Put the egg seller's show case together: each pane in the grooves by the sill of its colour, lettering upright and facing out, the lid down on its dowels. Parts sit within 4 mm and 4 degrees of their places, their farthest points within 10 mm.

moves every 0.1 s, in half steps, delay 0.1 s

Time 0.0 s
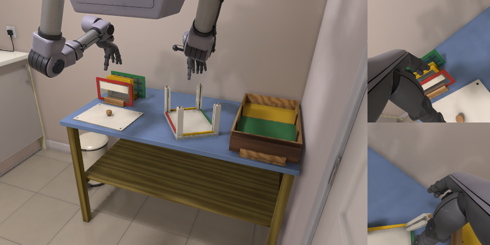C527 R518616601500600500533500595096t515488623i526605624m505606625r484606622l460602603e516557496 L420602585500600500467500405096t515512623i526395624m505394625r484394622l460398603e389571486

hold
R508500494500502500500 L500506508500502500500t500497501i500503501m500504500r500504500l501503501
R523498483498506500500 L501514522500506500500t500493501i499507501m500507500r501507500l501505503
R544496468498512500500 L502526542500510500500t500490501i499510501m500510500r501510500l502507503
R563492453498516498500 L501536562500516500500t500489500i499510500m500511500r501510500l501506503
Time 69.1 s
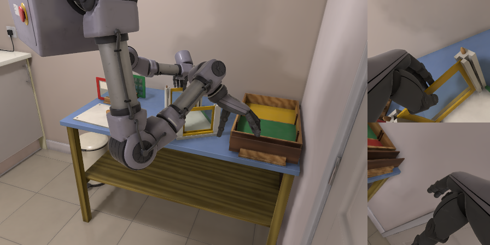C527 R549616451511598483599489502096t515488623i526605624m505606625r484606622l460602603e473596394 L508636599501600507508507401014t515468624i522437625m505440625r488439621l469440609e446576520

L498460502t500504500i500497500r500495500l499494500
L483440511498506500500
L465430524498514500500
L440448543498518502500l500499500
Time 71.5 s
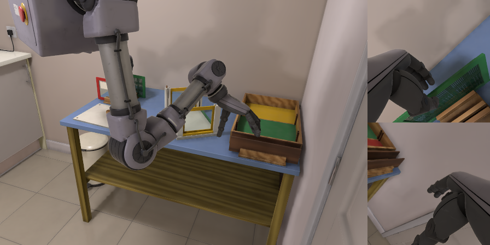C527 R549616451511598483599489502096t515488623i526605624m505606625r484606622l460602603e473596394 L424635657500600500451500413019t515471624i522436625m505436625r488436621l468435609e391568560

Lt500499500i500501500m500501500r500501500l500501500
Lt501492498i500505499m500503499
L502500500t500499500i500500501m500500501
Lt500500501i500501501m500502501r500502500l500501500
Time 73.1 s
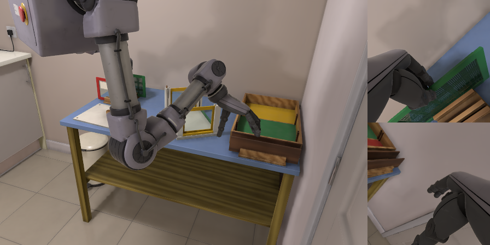C527 R549616451511598483599489502096t515488623i526605624m505606625r484606622l460602603e473596394 L424637656500600500451500413000t515460624i521446625m505447625r489448622l471450609e392569560

L500484500r501507497
L500468500t506465480r501508496
L498444502
L498422500
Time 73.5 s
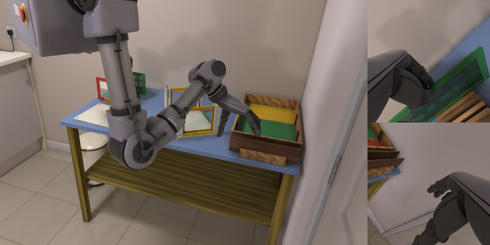C527 R549616451511598483599489502096t515488623i526605624m505606625r484606622l460602603e473596394 L424630656500600500451500413000t515460623i521446625m505447625r489449622l471450609e387569560

L500404500
L500400500
L502394500500504500500
L506394496500508500500
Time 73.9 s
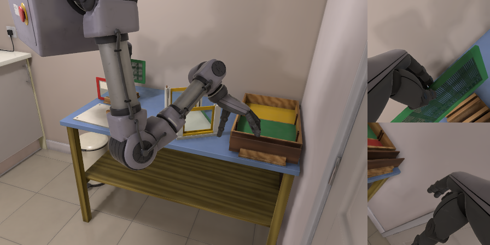C527 R549616451511598483599489502096t515488623i526605624m505606625r484606622l460602603e473596394 L424609656500600500451500413000t515459623i521445625m505447624r489450622l471450609e377564562

L525408481500514498500
L548426465500520498500
L569454450500524500500
L581478442500522498500
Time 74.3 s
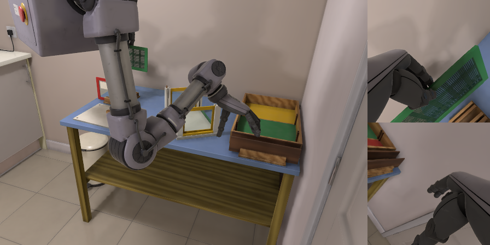C527 R549616451511598483599489502096t515488623i526605624m505606625r484606622l460602603e473596394 L434593650500600501439501421000t515459623i521445625m505447624r489450622l471450609e375561563

L586494436500520498500
L583498438500520500500
L587500437500520498500i498523489
L585500438500520498500
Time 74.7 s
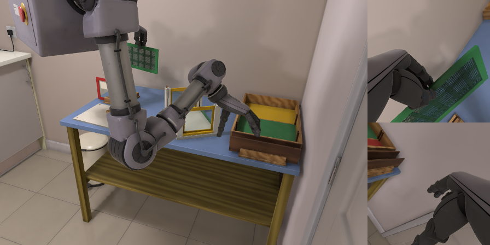C527 R549616451511598483599489502096t515488623i526605624m505606625r484606622l460602603e473596394 L452592636501600502428502431000t515459623i521445625m505447624r489450622l471450609e385569559

L587500437500520500500
L585500438500518500500
L585500438500518498500
L583500438500520498500
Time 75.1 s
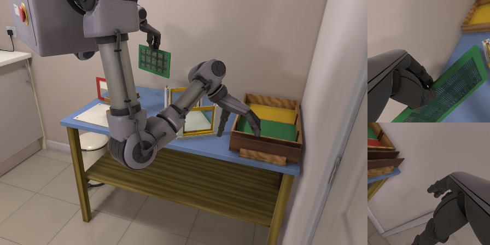C527 R549616451511598483599489502096t515488623i526605624m505606625r484606622l460602603e473596394 L471592623502600502419503442000t515459623i521445626m505447624r489450621l471450609e401576552

L583500438500520498500
L587500437500520498500
L587500437500520500500
L583498438500518500500t504466481i498524488m500508496
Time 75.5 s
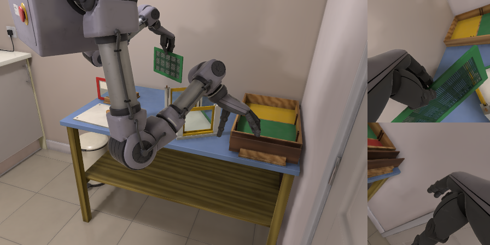C527 R549616451511598483599489502096t515488623i526605624m505606625r484606622l460602603e473596394 L490592609503600502411504455000t515459623i521445626m505447624r489450621l471450609e419579544

L583500438500518498500
L584500436500518498500
L583500438500520500500
L587500437500520500500
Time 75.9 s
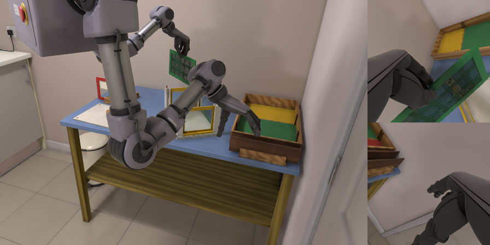C527 R549616451511598483599489502096t515488623i526605624m505606625r484606622l460602603e473596394 L509592595504600502405504468000t515459623i521445626m505447625r489450621l471450609e435577534

L585500438500518498500
L586498436500518498500
L581500440500518498500
L577500444500518498500
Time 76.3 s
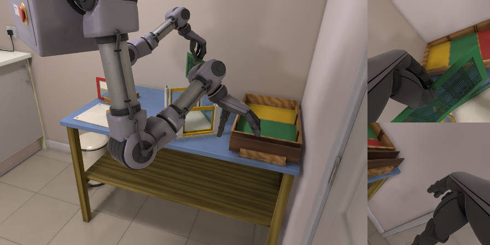C527 R549616451511598483599489502096t515488623i526605624m505606625r484606622l460602603e473596394 L527592582505600501402505481000t515459623i521445626m505447625r489450621l471450609e448572525

L560500455500514498500
L540498470500510498500
L521500483
hold
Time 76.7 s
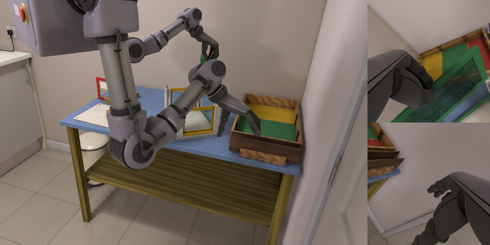C527 R549616451511598483599489502096t515488623i526605624m505606625r484606622l460602603e473596394 L537592575506600501401506489000t515459623i521445626m505447625r489450621l471450609e454568522

hold
hold
L502506496506504500500
L502516492512508501500
L500526492
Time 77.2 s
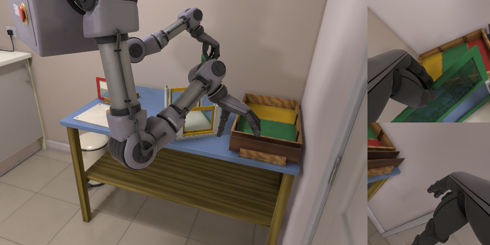C527 R549616451511598483599489502096t515488623i526605624m505606625r484606622l460602603e473596394 L537593574506600504401506491000t515459623i521445626m505447625r489450621l471450609e454569520

L498530498
L500530502502500500500
L500526500
L502518496
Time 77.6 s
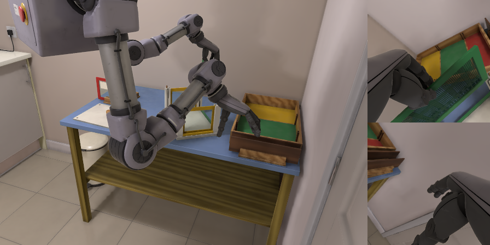C527 R549616451511598483599489502096t515488623i526605624m505606625r484606622l460602603e473596394 L537599574506600507400506493000t515459623i521445626m505447625r489450621l471450609e453570519

L502514492
L502510494498500500500t505467482r501507496
L500512500
L498514508496500498500
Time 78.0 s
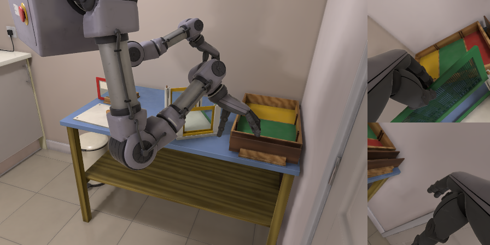C527 R549616451511598483599489502096t515488623i526605624m505606625r484606622l460602603e473596394 L538602573506600506400506493000t515459623i521445626m505447625r489450621l471450609e452571518

L498516508494500498500
L498512506
hold
L500498500
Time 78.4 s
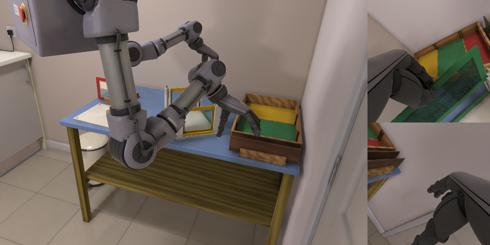C527 R549616451511598483599489502096t515488623i526605624m505606625r484606622l460602603e473596394 L537605574507600503401507493000t515459623i521445626m505447625r489450621l471450609e451571520

hold
hold
L500500500
L500508502498500500500
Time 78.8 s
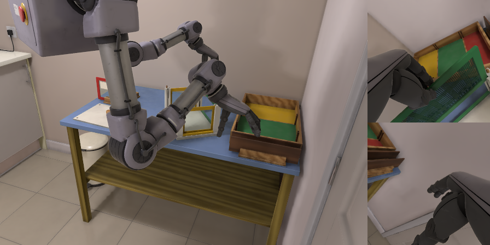C527 R549616451511598483599489502096t515488623i526605624m505606625r484606622l460602603e473596394 L537605574507600503401507493000t515459623i521445626m505447625r489450621l471450609e451571520

L498524508494500500500
L498540508492502498500
L498554504
L500564500
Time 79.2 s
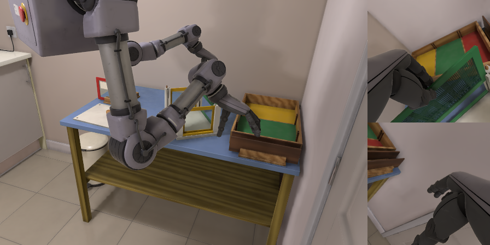C527 R549616451511598483599489502096t515488623i526605624m505606625r484606622l460602603e473596394 L537613575508600499401508493000t515459623i521445626m505447624r489450621l471450609e450572523

L500568500
L500568502
L500564500
L500556500
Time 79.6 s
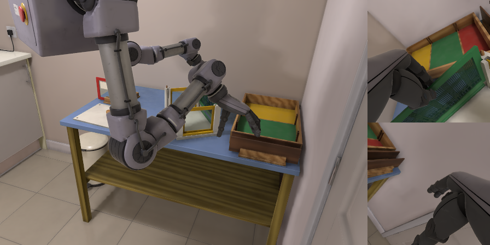C527 R549616451511598483599489502096t515488623i526605624m505606625r484606622l460602603e473596394 L537627575508600499401508493000t515459623i521445626m505447624r489450621l471450609e449571524

L500544500
L500530500t501482493i499513495m500504498r500503498
L500518500t499500500i500501500m500501500r500501500
L500510500t500501500i500499500m500499500r500499500l500499500
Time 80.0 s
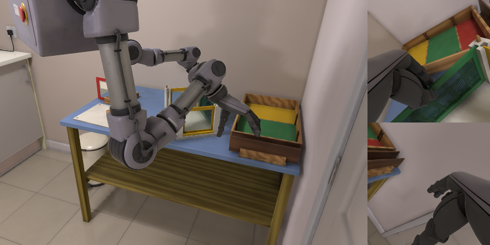C527 R549616451511598483599489502096t515488623i526605624m505606625r484606622l460602603e473596394 L537635575508600499401508493000t515460624i521444626m505447625r489450621l471450609e450570525

L502506500
Lt500500499i500499499m500499499r500499500l500498500
Li500499500m500498500r500498500l500498500
Lt500504500i500495500m500495500r500495500l499495500
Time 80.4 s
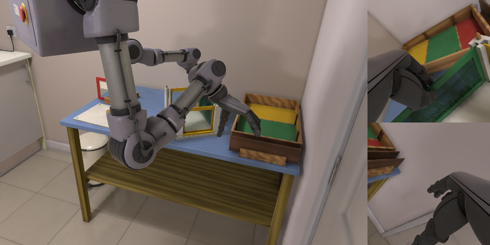C527 R549616451511598483599489502096t515488623i526605624m505606625r484606622l460602603e473596394 L537636575508600499401508493003t515462623i521443626m505445624r489448621l471448609e450570525

Lt500506500i501494499m500494500r499492500l498493500
Lt500506501i500496500m500495501r499492500l499495500
L500498500t500502501i500499500m500498501l499493500
L498482500t500504500i500498500m500496500r499494500l499493500
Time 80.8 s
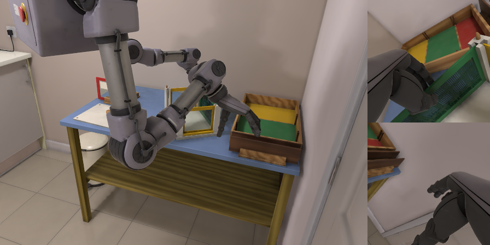C527 R549616451511598483599489502096t515488623i526605624m505606625r484606622l460602603e473596394 L537635575508600499401508493014t515468624i522438626m505439625r488440621l470441609e450570525

L496462500500502500500t500504500i500497500m500495500r499494500l498493500
L486440503502512502500l499494500
L470434506500524502500
L439448513500532502500i500499500
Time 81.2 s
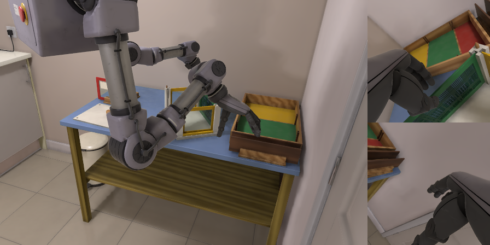C527 R549616451511598483599489502096t515488623i526605624m505606625r484606622l460602603e473596394 L534624575507600499400507502021t515471624i522435626m505434625r488434621l468433609e447573525

L413470517500534502500
L399488517500534502500
L397498519500534502500
L395502520500532504500
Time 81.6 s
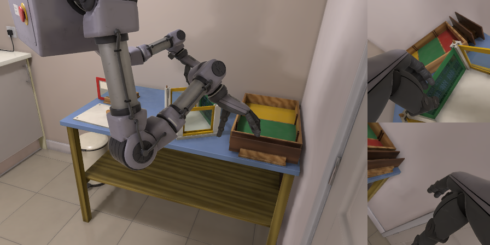C527 R549616451511598483599489502096t515488623i526605624m505606625r484606622l460602603e473596394 L514620579506600499404506527022t515472624i522434626m505434625r488434621l468433609e434579531

L393502520500532504500
L395500518500532502500
L391500520500534502500
L393502520500532502500
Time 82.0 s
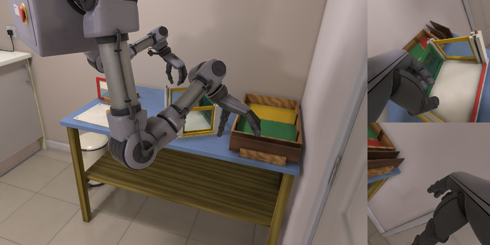C527 R549616451511598483599489502096t515488623i526605624m505606625r484606622l460602603e473596394 L491620583504600499413504549022t515472624i522434626m505434625r488434621l468433609e417583539

L395502518498532502500
L393502518500532502500
L395500520500532502500
L393500520500532502500
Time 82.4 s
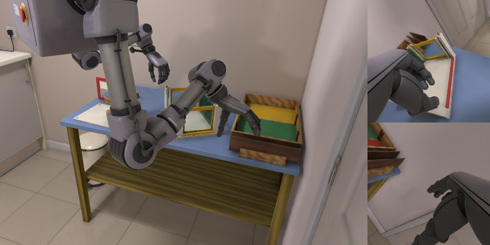C527 R549616451511598483599489502096t515488623i526605624m505606625r484606622l460602603e473596394 L468620586502600498427503569022t515472624i522434626m505434625r488434621l468433609e399581546

L395500518500532502500
L393500518500532502500
L397500519502532502500
L395500518502532502500
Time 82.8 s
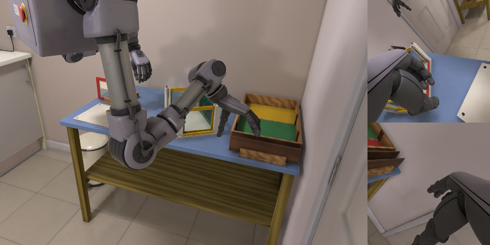C527 R549616451511598483599489502096t515488623i526605624m505606625r484606622l460602603e473596394 L445620590501600499446501584022t515472624i522434626m505434625r488434621l468433609e382575552

L397500517500530502500
L399500519500530500500
L405500517502528500500
L429500512502522502500
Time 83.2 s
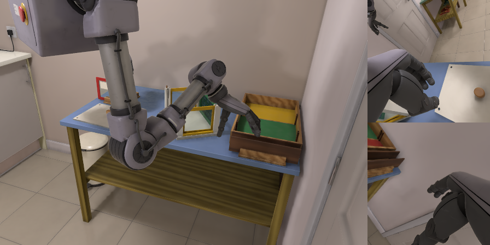C527 R549616451511598483599489502096t515488623i526605624m505606625r484606622l460602603e473596394 L423620594501600500466500594022t515472624i522434626m505434625r488434621l468433609e367567556

L452500507500516502500
L476502505
hold
L500500500
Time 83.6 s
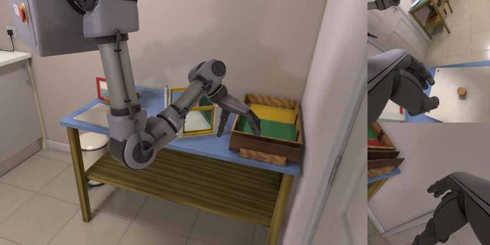C527 R549616451511598483599489502096t515488623i526605624m505606625r484606622l460602603e473596394 L416620595500600500473500596022t515472624i522434626m505434625r488434621l468433609e364564557

hold
hold
B497503497
B492508491
B487514484
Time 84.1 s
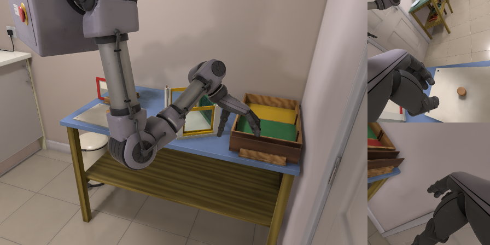C527 R548615450511598483599489501096t515488623i526605624m505606625r484606622l460602603e471596394 L417620595500600500473500596022t515472624i522434626m505434625r488434621l468433609e364564558

B482521477
B478527471
B473532466
B469536461
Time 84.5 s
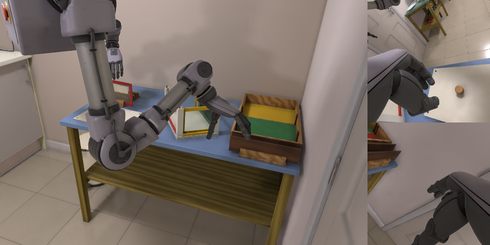C527 R535616444509598483599489494096t515488623i526605624m505606625r484606622l460602603e452596393 L415620598500600500480500598022t515472624i522434626m505434625r488434621l468433609e359564565

B465541455
B463544452
B460549447
B459551446
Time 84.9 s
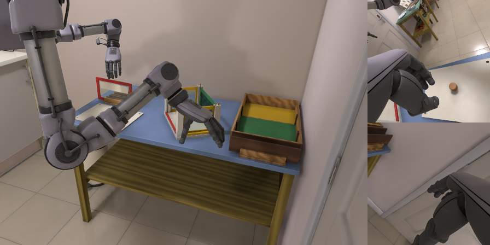C527 R511616433507598481597489480096t515488623i526605624m505606625r484606622l460602603e420596395 L413620603500600500494500600022t515472624i522434626m505434625r488434621l468433609e353564579

B456554442
B455555441
B456555441
B456555441
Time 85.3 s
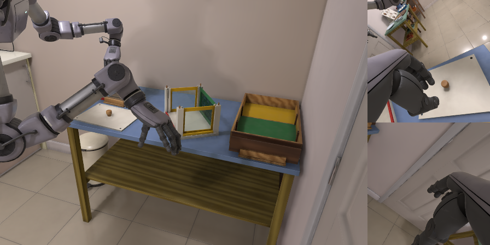C527 R478616426504598481592489463096t515488623i526605624m505606625r484606622l460602603e382596403 L411620609500600500512500599022t515472624i522434626m505434625r488434621l468433609e348564597

B455555441
B457553444
B460550446
B461548448
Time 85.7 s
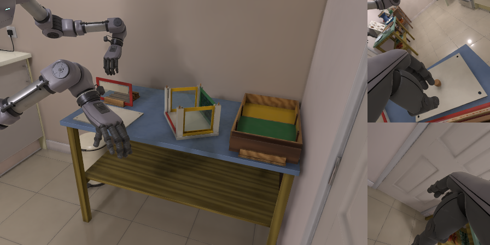C527 R445616424500598480585489448096t515488623i526605624m505606625r484606622l460602603e346596419 L411620616500600500529500596022t515472624i522434626m505434625r488434621l468433609e347564615

B463544452
B467539457
B470535461
B474530467
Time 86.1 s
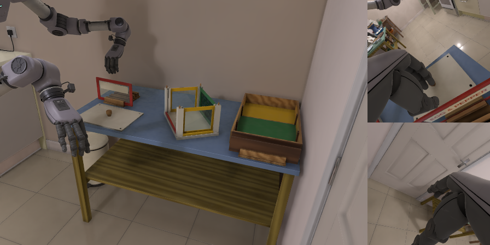C527 R418616427497598480576489436096t515488623i526605624m505606625r484606622l460602603e321596435 L412620622500600500542500591022t515472624i522434626m505434625r488434621l468433609e348564629

B479525474
B484519479
B489513485
B494507492
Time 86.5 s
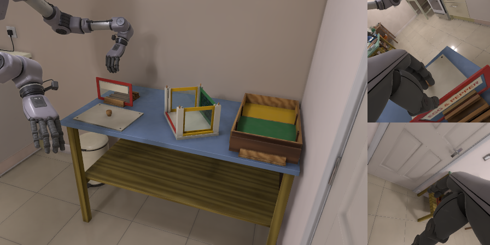C527 R403616430496598481571489431096t515488623i526605624m505606625r484606622l460602603e309596444 L412620626500600500549500587022t515472624i522434626m505434625r488434621l468433609e349564636

hold
hold
hold
hold
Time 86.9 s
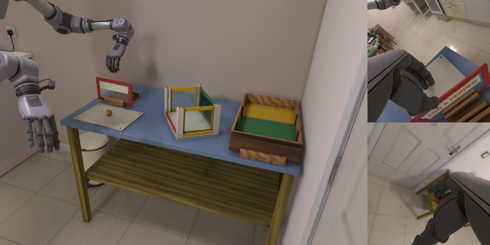C527 R402616430496598480571489430096t515488623i526605624m505606625r484606622l460602603e308596445 L413620625500600500550500587022t515472624i522434626m505434625r488434621l468433609e349564636

hold
L494520498
L488542497
L488558497500498500500
